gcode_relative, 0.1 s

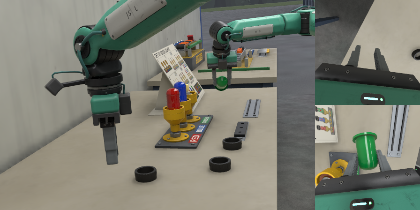R 512 -507 140, 7 -29 -95, -98 -21 0, 44. L 603 405 182, 0 1 -100, 36 -93 -1, 34. Base. Camera 297 1076 442, 29 -93 -23, -96 -28 -8

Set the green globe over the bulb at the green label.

T1 G91 G1 X2.6 Y2.9 Z12.4 A4.0 B0.7 C0.0 S40.9
